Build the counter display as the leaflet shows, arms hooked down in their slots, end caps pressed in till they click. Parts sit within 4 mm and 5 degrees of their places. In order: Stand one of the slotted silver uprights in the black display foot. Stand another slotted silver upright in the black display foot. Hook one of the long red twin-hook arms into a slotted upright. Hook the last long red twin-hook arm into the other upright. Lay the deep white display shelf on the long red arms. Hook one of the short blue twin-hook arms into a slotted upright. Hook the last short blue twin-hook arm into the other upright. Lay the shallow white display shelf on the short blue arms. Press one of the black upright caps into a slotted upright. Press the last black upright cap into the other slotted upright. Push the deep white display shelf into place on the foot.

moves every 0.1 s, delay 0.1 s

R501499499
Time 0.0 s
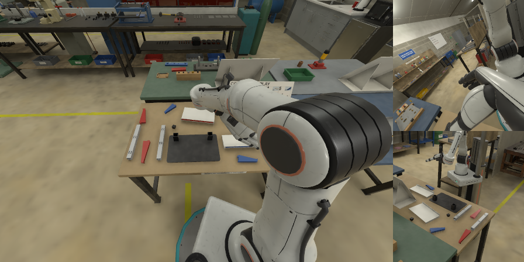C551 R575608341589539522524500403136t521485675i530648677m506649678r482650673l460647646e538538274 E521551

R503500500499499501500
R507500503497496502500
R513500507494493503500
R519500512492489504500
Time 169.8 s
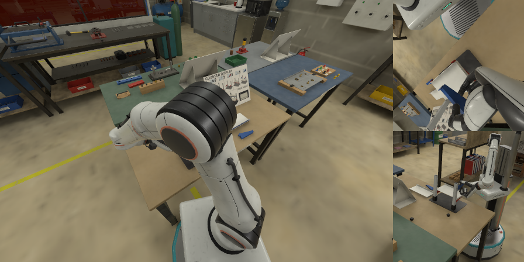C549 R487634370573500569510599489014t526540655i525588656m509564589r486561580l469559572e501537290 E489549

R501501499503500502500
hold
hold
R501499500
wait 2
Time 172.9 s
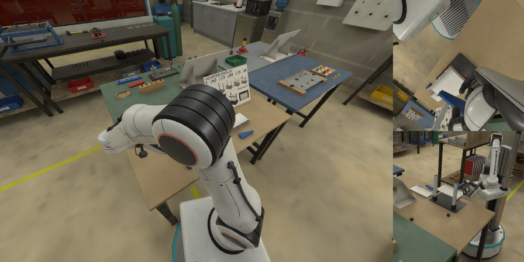C549 R481629361581502558498600500025t523534655i524599656m509562605r486557594l469555585e501536288 E489549

R508474495512521513500
R510473496513522514500
R512474497514523513500
R513476498514523512500
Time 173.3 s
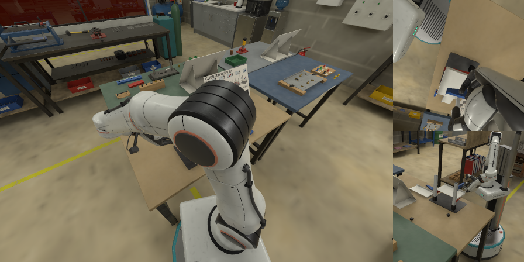C549 R486619358595511531481596523025t523534655i524598656m509562605r486557594l469555585e509533286 E489549

R514480500513523510500
R516482502513523510500
R519487504514523509500
R522491505514523507500
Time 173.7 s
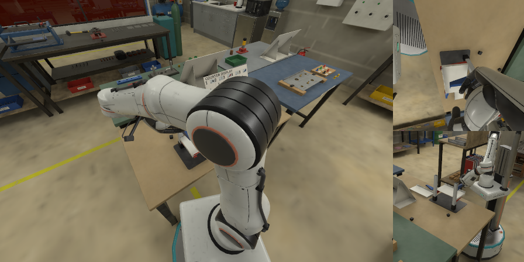C549 R493612357597524500479585549025t523534655i524598656m509562605r486557594l469555585e515532285 E489549

R523497507513524505500
R524501509513524504500
R526505510513524503500
R527508511514524502500
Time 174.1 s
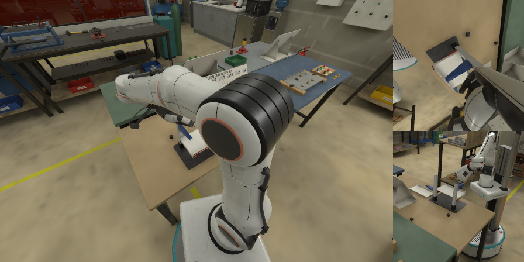C549 R503613359589534470496572570025t523534655i524598656m509562605r486557594l469555585e517532287 E489549

R527511512514524501500
R527513513513524500500
R528514513513525499500
R528515513513524498500
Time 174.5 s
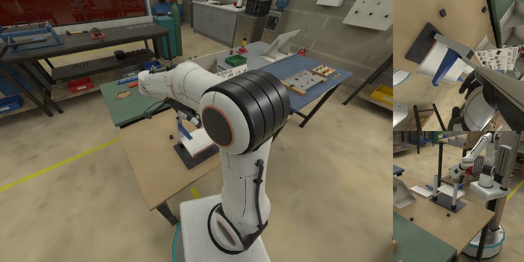C549 R513619363572544446525556579025t523534655i524598656m509562605r486557594l469555585e517533293 E489549

R528516513513524498500
R528516513513524498500
R529517513513524497500
R528517513513524497500
